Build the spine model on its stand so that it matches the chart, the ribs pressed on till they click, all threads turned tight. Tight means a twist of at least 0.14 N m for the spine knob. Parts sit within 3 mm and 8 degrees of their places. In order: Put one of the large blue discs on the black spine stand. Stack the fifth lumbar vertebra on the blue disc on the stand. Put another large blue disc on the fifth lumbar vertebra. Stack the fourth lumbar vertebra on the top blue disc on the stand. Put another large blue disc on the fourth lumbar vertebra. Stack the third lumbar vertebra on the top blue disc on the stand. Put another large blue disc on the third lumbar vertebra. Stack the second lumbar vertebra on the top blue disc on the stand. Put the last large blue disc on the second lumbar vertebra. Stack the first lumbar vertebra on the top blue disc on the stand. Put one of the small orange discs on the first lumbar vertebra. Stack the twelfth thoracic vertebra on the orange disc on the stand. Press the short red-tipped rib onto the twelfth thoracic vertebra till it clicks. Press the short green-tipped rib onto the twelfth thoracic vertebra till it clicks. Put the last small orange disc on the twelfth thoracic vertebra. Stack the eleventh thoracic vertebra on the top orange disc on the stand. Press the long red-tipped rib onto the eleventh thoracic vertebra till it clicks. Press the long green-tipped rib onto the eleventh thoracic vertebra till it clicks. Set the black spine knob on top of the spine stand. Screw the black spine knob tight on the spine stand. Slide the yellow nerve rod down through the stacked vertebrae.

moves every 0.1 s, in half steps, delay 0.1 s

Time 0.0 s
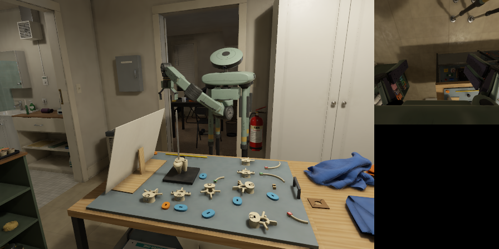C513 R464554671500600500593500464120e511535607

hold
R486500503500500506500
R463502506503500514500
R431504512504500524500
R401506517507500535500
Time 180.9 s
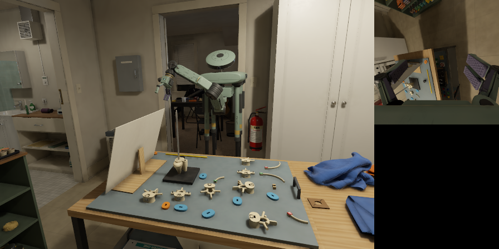C513 R455544639461585465541550576120e548536626

B447499499
B448498500
B457498500
B472499500
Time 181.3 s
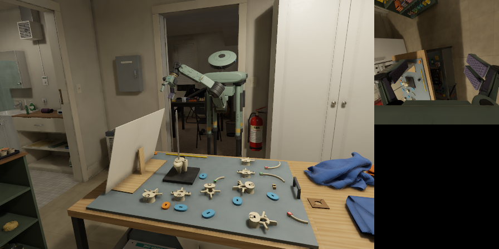C513 R462543660461585464541551576120e555536645

hold
hold
hold
hold
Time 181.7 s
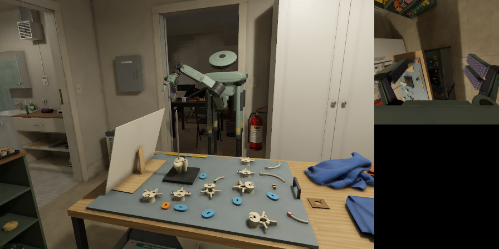C513 R463543664461585464541550576120e557536652

hold
hold
hold
hold
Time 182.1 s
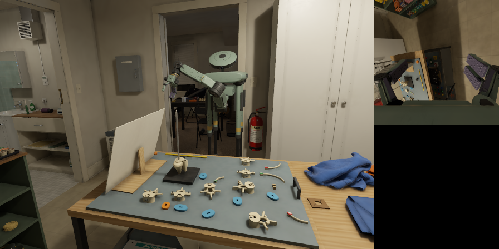C513 R463543664461585464541550576120e557536652

hold
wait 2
B505500500
B517500500
B533500500
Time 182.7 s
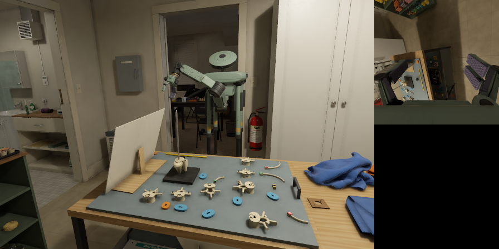C513 R463543664461585464541551576120e556536649

B546501500
B554501500
B553501500
B545501500
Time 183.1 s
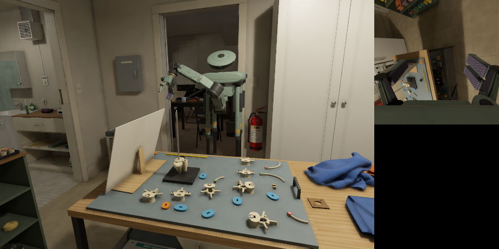C513 R456543646461585464541551576120e549536630

B529500500
B511500500
hold
hold
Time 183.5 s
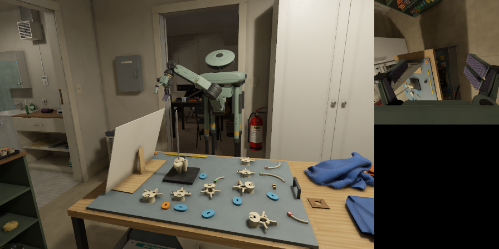C513 R452543636461585465541550576120e547536623

hold
hold
hold
hold
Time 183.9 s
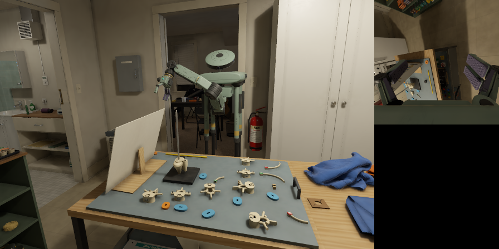C513 R453543636461585464541550576120e547536623

hold
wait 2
B498500500
B490500500
B476500500
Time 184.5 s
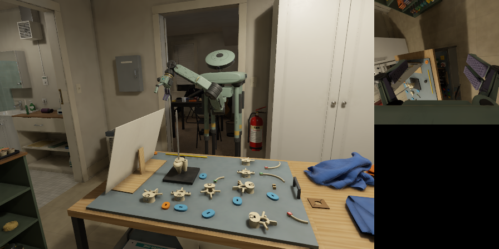C513 R453543636461585464541550576120e547536625

B460500500
B449500500
B445500500
B451500500
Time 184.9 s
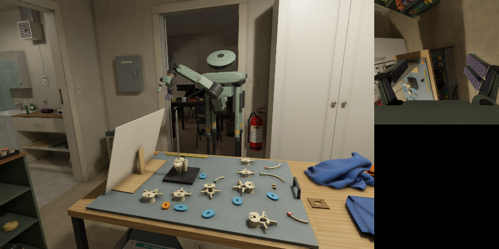C513 R459543652461585464541550576120e554536642

B463500500
B480500500
hold
hold
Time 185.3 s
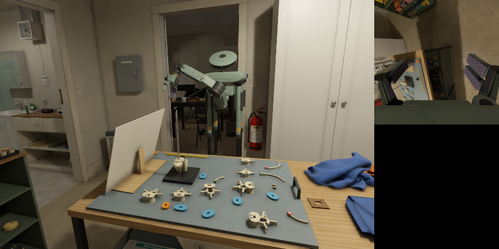C513 R464543665461585464541551576120e558536652

hold
hold
hold
hold
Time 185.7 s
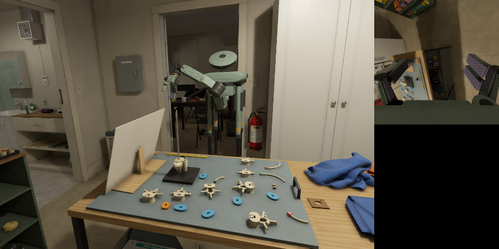C513 R463543664461585464541551576120e557536651

hold
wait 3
B502500500
B510500500
B524500500
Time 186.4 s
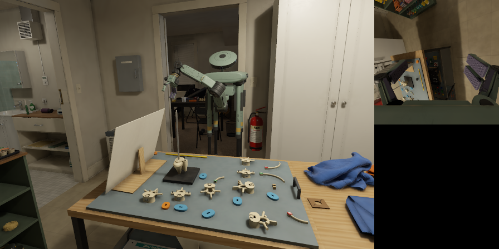C513 R463543664461585464541551576120e557536650

B540500500
B551499500
B555499500
B550499501
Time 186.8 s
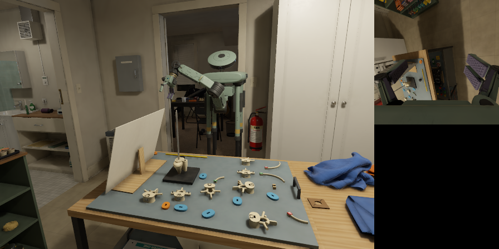C513 R457543648461585464541551576120e550536633

B537500501
B521500500
hold
hold
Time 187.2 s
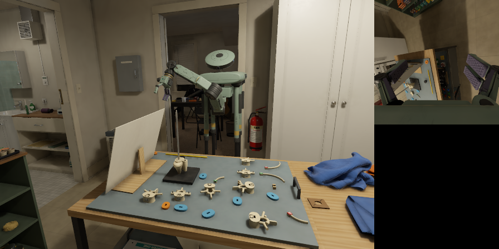C513 R452544635461585465541550576120e546536623

hold
hold
hold
hold
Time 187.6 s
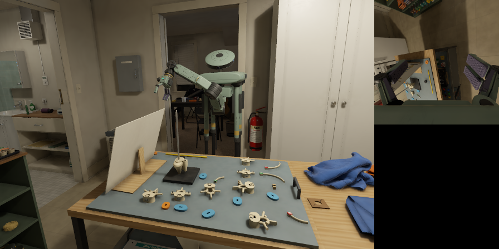C513 R452543636461585464541550576120e547536623

hold
hold
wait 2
B498500500
B490500500
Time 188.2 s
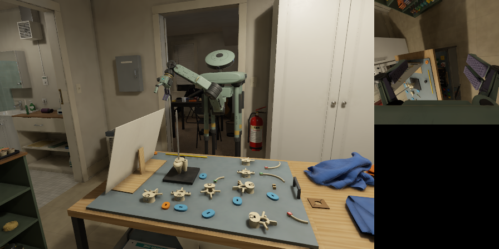C513 R452543636461585464541550576120e547536623

B476500500
B460500499
B448500499
B445500499
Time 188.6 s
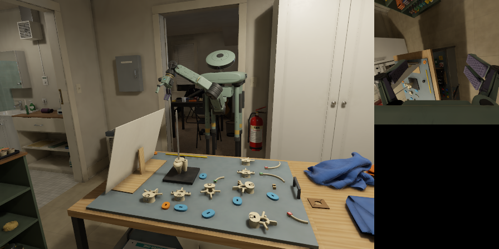C513 R456543646461585465541550576120e551536637

B450500500
B463500500
B480500500
hold
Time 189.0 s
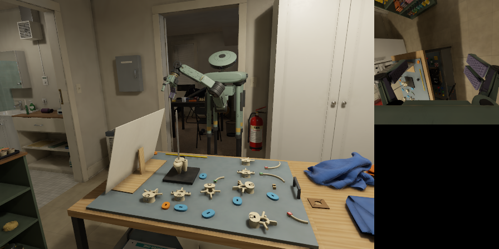C513 R463543665461585464541551576120e557536652

hold
hold
hold
hold
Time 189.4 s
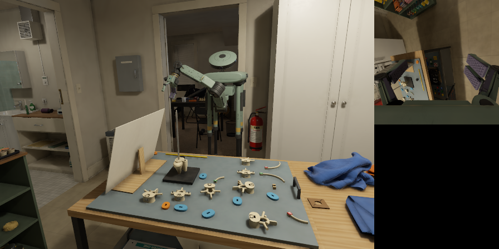C513 R463543664461585464541550576120e557536652

hold
hold
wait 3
B502500500
B510500500
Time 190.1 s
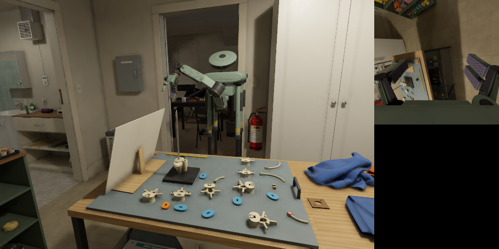C513 R463543665461585464541550576120e557536652

B524500500
B540500500
B551499501
B554499501
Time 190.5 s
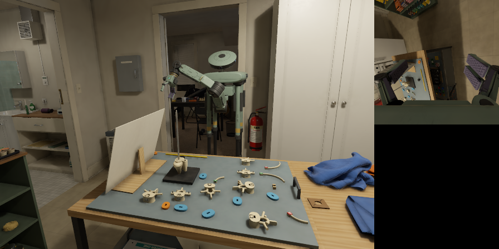C513 R459543654461585464541551576120e552536638

B548500501
B538500500
B520500500
hold
